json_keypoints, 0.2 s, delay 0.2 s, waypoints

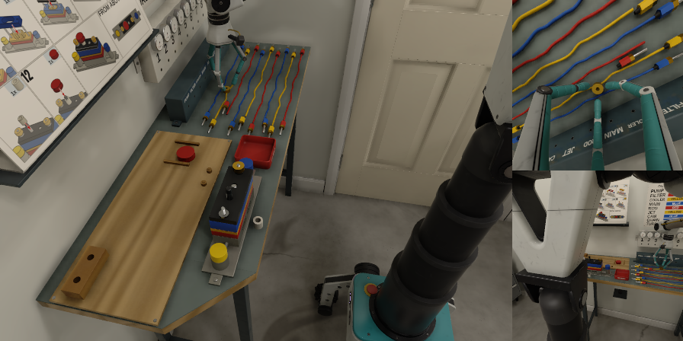R 638 -423 25, 0 0 -100, 87 48 0, 36, tips 0 -24 199, 21 12 199, -21 13 199. Base. Camera 317 540 663, 16 -68 -72, -98 -21 -3
{"arm": {"points": [638.1, -422.9, 145.5, 613.3, -437.0, 25.6, 662.4, -409.7, 25.4], "thumb": [0.0, -24.4, 199.0], "index": [21.2, 12.2, 199.4], "middle": [-21.2, 12.6, 199.5]}, "base": [0.0, 0.0, 0.000]}

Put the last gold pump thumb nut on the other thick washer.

{"arm": {"points": [639.2, -423.3, 126.1, 613.4, -437.2, 6.3, 663.5, -410.2, 6.0], "thumb": [0.0, -24.9, 199.0], "index": [21.7, 11.6, 199.4], "middle": [-20.4, 13.0, 199.4]}, "base": [0.0, -0.1, 0.000]}
